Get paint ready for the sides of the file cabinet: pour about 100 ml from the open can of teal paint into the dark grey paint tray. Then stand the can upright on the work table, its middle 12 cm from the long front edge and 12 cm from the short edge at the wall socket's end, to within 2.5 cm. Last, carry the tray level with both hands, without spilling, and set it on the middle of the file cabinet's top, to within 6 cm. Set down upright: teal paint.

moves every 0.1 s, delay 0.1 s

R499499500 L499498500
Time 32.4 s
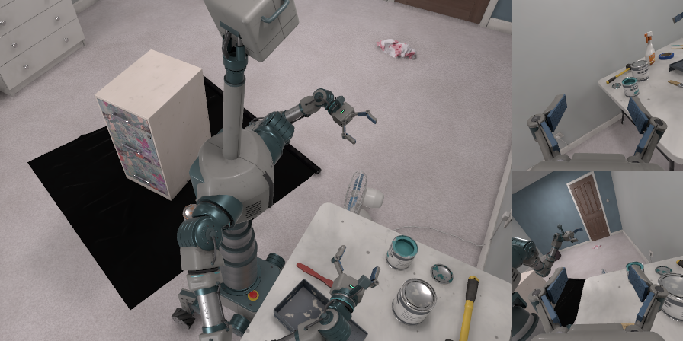C551 R566769392544507589584530456096e472801332 L592777523565507424428538442096e493821564

R498496500 L499495500
R498488500e501491502 L498488500e506498495
R498479500500500499500e501483503 L498480500500500499500e508493492
R498473500e502478503 L498474500e509487494
R498473500e502478503 L498473500e509484498
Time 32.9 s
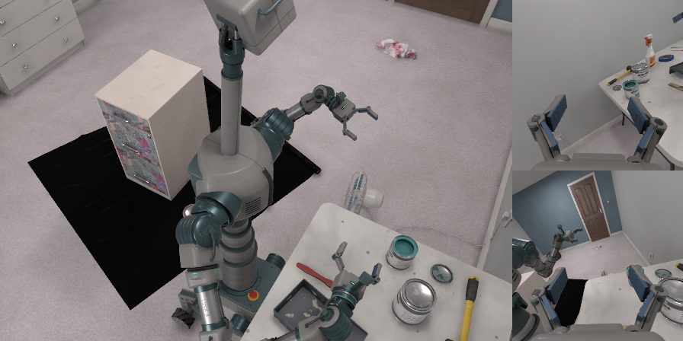C551 R566763392544507589585529456096e472797332 L592771523565506424428539442096e495820562

R499476500e502479503 L499475500e508483498
R499479500e501480503 L499478500e506484497
R499482499e500481503 L499481499e504485496
R499488499e498485504 L499487499e501487493
Re499493503 L499495500e501494494
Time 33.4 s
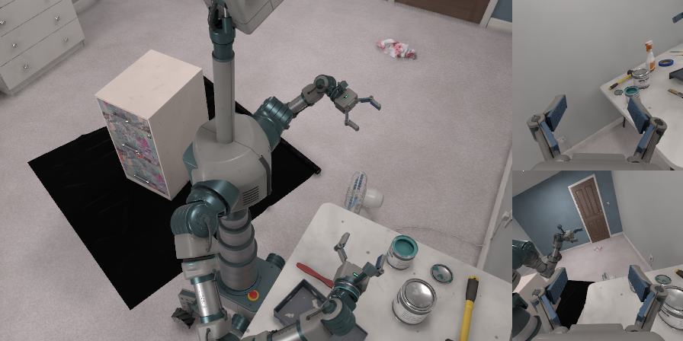C551 R566751392544507589585529456096e472786334 L592760523565507424428539442096e499811560

R499499500500500501500 Le501500497
hold
L499497499
R498498500 L498497499500500500500
L498498500 B497499498
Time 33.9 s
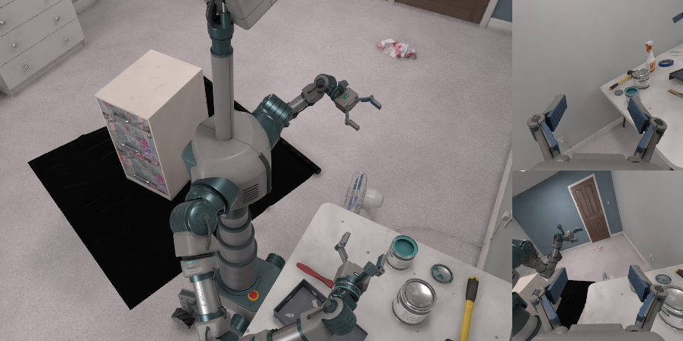C551 R566751392544508589584530456096e472784334 L592760523565507424428539442096e498810559

B488496490
B475493479
B462489469
B452486460
B445484454
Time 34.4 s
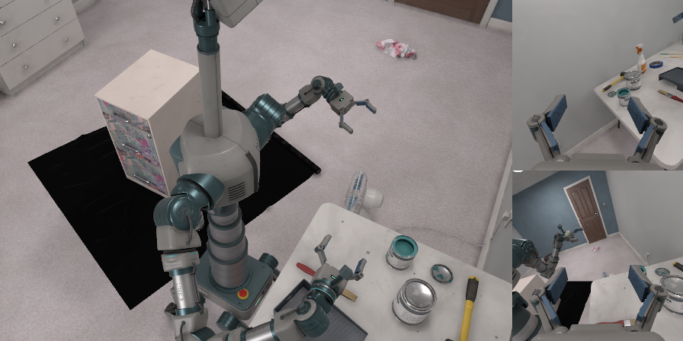C551 R549751389550508586581530450096e455784337 L584760518559507420424538447096e494810559

B442484452
B444485454
B449487458
B457489464
B468491474
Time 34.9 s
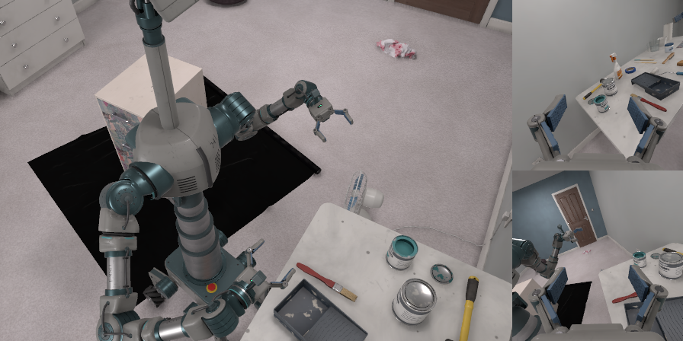C551 R505751384564507576571530437096e405784349 L562759506545507411417539461096e481810562

B483495486
hold
hold
hold
hold
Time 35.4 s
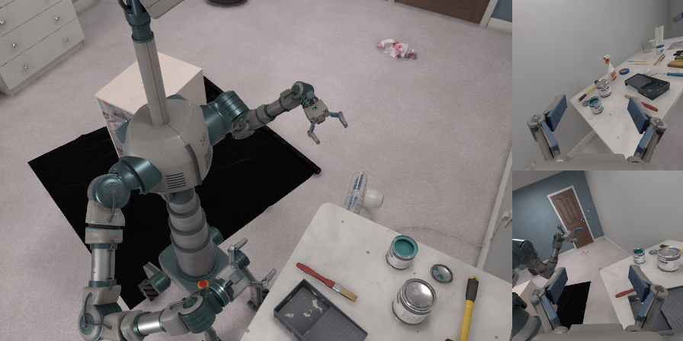C551 R497752385567508574569530434096e391784355 L558760504542507409415538464096e478810564

hold
hold
hold
hold
hold
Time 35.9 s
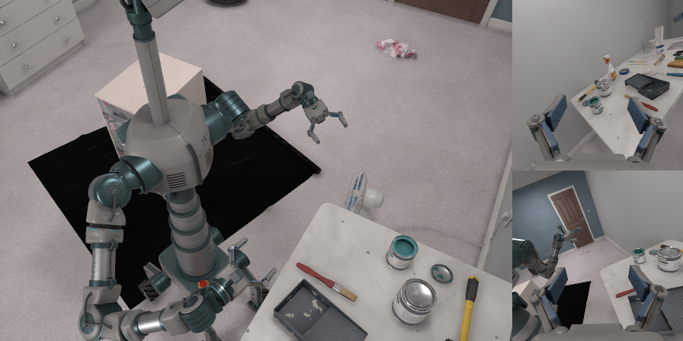C551 R497751385567508574569530434096e391784355 L558760504542507409415538464096e477810564

hold
L502502497500500501500
L506507493501500502500
L512514487502500503500
L518520483502500504500
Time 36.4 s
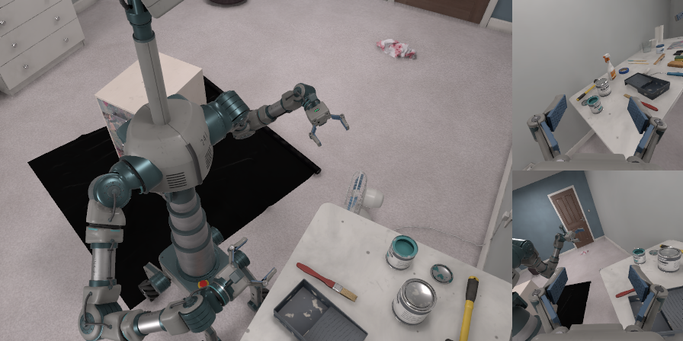C551 R497751385567508574569530434096e391784355 L560762502541508409414537464096e478810564

L523526478502499506500
L527530474503499507500
L528532473503499507500
L528532473503499507500
L528532474504499507500
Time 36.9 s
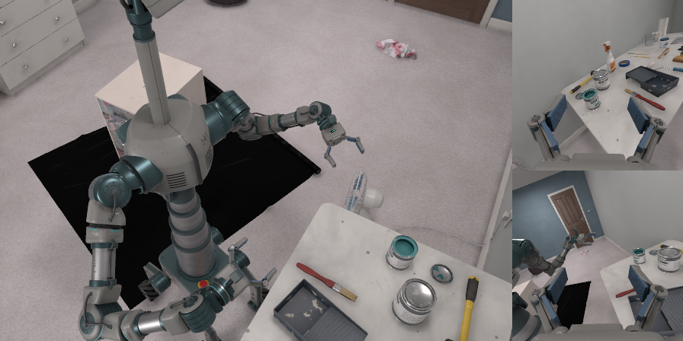C551 R497751385567508574569530434096e391784355 L576780488540518410410527465096e490810561

L528532474504499507500
L528532473503499508500
L528532473503499508500
L528531473504499507500
L528532473504499507500
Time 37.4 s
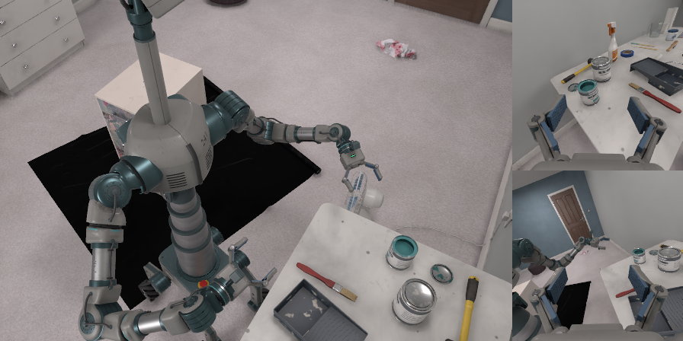C551 R497751385567508574569530434096e391784355 L591796475537527411407517466096e501810555

L528531474504499507500
L529532474504499507500e527499471
L529531473503499507500
L527530473503499507500
L525527476503499506500
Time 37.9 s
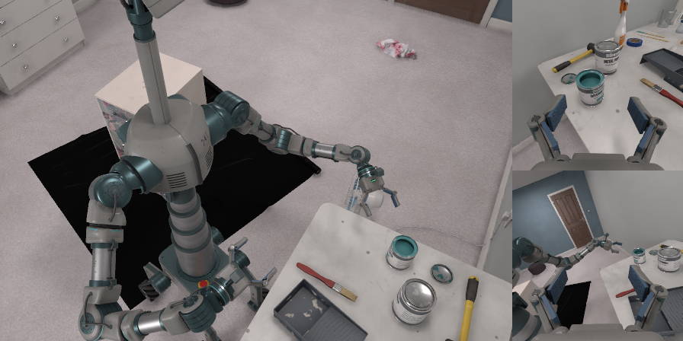C551 R497751385567508574569530434096e391784355 L607814460533536413406506467096e516809542

L521523480503499505500
L515516486503499504500
L508509492502499502500
L503503496
hold
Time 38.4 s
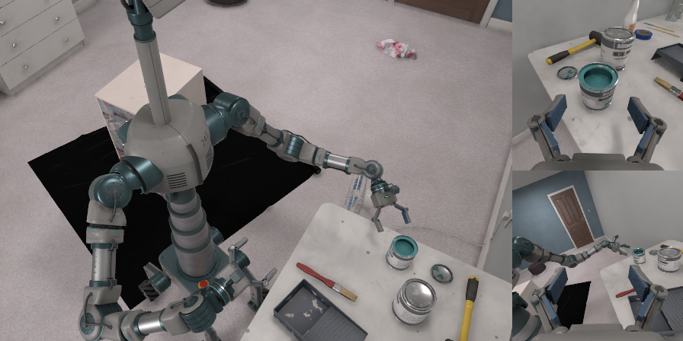C551 R497751385567508574569530434096e391784355 L616825452530542414406500466096e526806530

hold
hold
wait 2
L498497500
L498496501
hold
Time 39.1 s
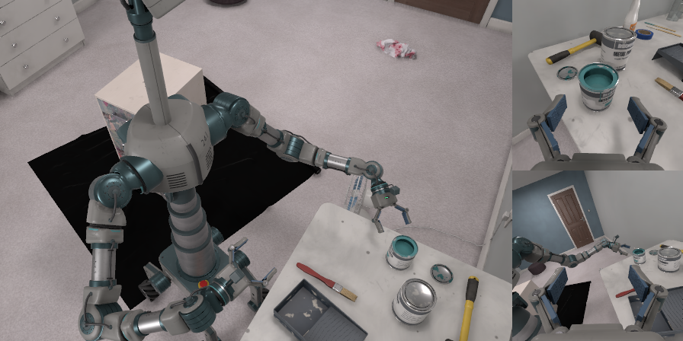C551 R497751385567508574569530434096e391784355 L616824452531542415406500466096e526806530

L498498500
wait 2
L500501497
L501505493
L503511486
L505516481
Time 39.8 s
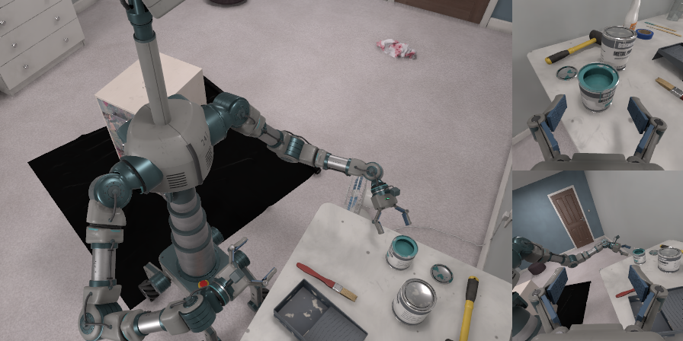C551 R497751385567508574569530434096e391784355 L616826451531542415406500466096e526806529

L506517479
L506515479
L506512480
L505510481
L504506484
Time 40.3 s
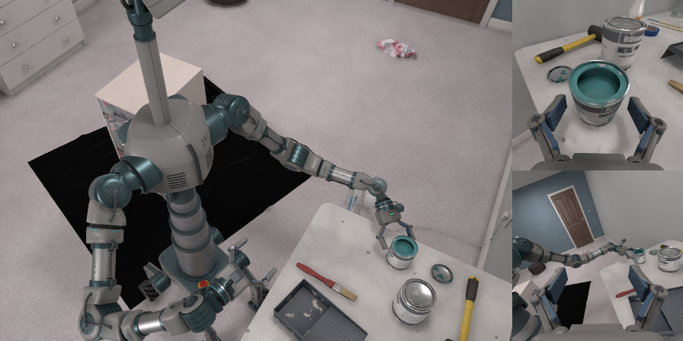C551 R497751385567508574569530434096e391784355 L620835440530542414406500467096e530805517

L503504486
L503501490
L501500494
L500499498
hold
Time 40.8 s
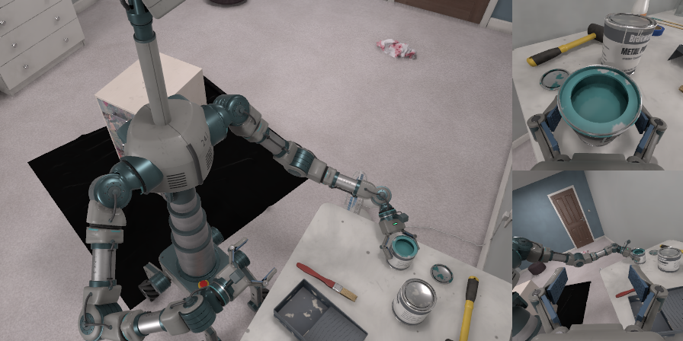C551 R497751385567508574569530434096e390784355 L623838433531542415406500466096e532802509

hold
L499498500500500500474
hold
hold
hold
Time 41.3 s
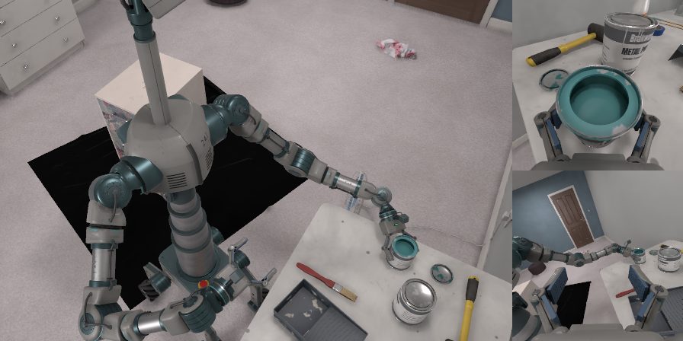C551 R497751385567508574569530434096e390784355 L623838432531542415406500466086e533802509

hold
hold
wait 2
L498495501
L498490501
L498482500e499501501
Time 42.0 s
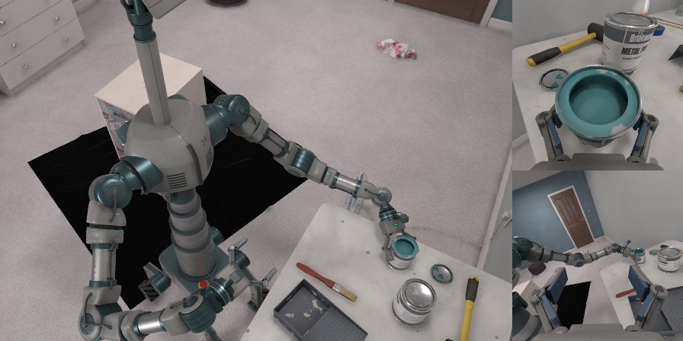C551 R497751385567508574569530434096e390784355 L623838433531542415406500466086e533802509

L496475499
L490469497
L485465495
L477468491500502500500
L469473487501503500500
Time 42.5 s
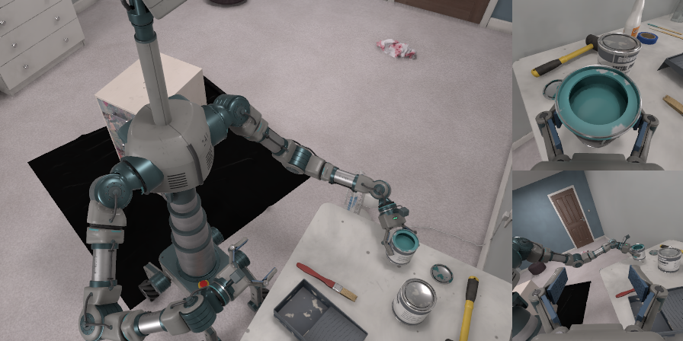C551 R497751385567508574569530434096e391784355 L617823430530543415406500467086e530804515

L460480484501504500500e489509504
L455486482502505500500e487511502
L452492480502506501500e487510501
L450496479502507501500e488509499
L449497480503507501500e488509498
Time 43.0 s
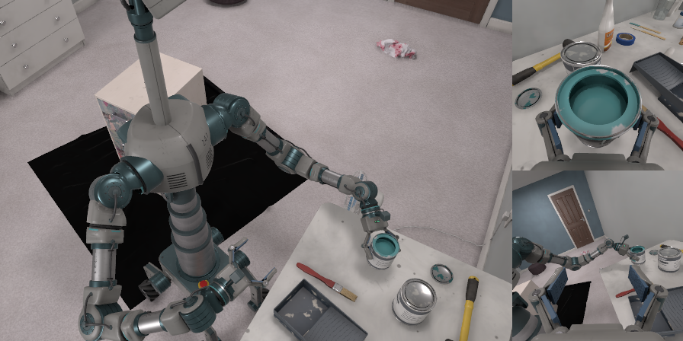C551 R497751385567508574569530434096e390784355 L597818421524546415404500474086e525809518

L449497480503507501500
L450497480503507501500
L450497479503507500500
L450498480503507500500
L450497480503507501500e489507487
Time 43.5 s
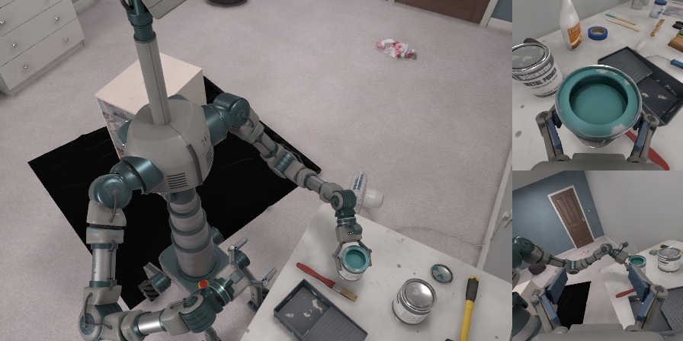C551 R497751385567508574569530434096e391784355 L571818410513552416401501485086e518813517

L452497482504507501500
L455497483505506501500
L461497486507505501500
L467497490509504501500
L472497493511502500500
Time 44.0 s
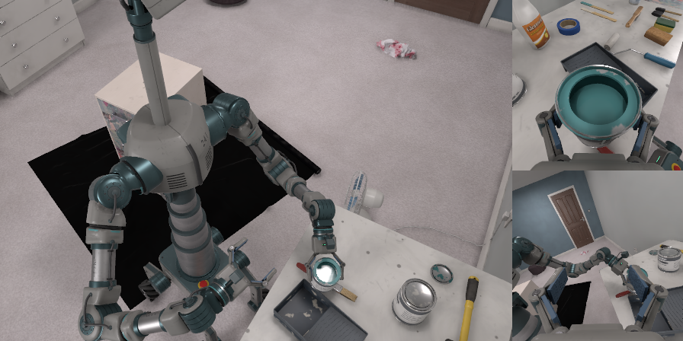C551 R497751385567507574569530434096e391784355 L548818400504561421400500495086e514816511

L476497495513501500500
L480496496514501500500
L483497497514500501500
L485497498512500501500e503494476
L488497499510500500500
